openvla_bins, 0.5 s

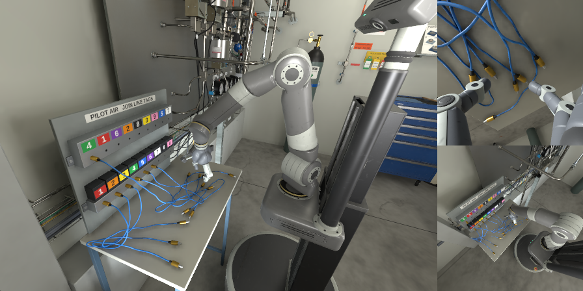R -88 135 982, -6 76 64, -56 -56 61, 70, tips 0 -48 175, 30 125 157, 0 45 177, -30 124 157. Camera 1353, 6 -89 -45

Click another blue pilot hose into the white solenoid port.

136 141 117 122 140 130 80 128 138 114 128 128 128 128 118 114 128 128 128
